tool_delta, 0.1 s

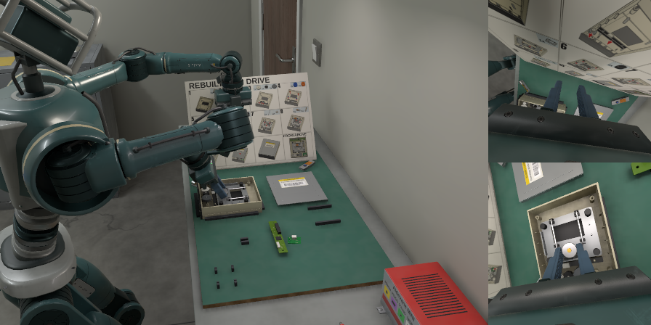R -88 705 1162, 41 88 22, 15 17 -97, 27. L -52 603 1397, 0 100 0, 97 0 24, 30. Base. Camera 762, -2 47 88, 100 3 0

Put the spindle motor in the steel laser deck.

R500501500500500500493 L500500500 B500500500
